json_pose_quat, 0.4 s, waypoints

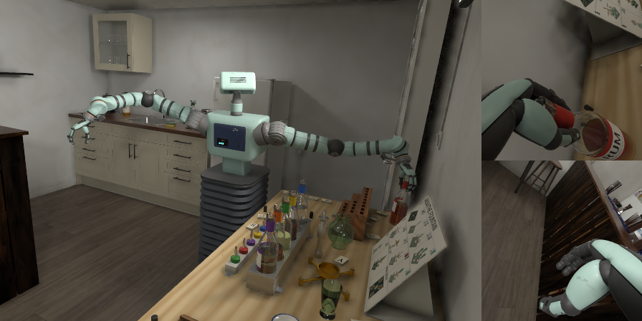R 510 -609 1095, 0 0 -100, 87 -50 0, 44, tips 12 11 104, 18 68 105, 3 68 106. L -9 861 1014, 0 0 -100, -72 -69 0, 21, tips 13 -22 104, 18 -56 105, 3 -56 106. Base. Camera 1546 744 1448, -88 -40 -25, -43 90 6
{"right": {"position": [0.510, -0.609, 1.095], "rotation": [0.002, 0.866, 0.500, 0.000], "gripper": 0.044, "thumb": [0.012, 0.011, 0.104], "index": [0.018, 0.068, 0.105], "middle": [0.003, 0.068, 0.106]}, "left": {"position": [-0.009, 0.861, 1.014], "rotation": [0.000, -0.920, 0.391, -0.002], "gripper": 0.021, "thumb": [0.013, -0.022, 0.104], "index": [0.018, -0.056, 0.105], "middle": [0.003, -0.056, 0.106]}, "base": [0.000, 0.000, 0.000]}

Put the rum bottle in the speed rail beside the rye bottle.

{"right": {"position": [0.510, -0.610, 1.094], "rotation": [0.000, 0.866, 0.500, 0.001], "gripper": 0.045, "middle": [0.003, 0.069, 0.106]}, "left": {"position": [0.031, 0.856, 1.065], "rotation": [0.003, -0.928, 0.372, 0.000], "gripper": 0.006, "thumb": [0.015, -0.042, 0.098], "index": [0.017, -0.045, 0.101], "middle": [0.003, -0.048, 0.103]}}
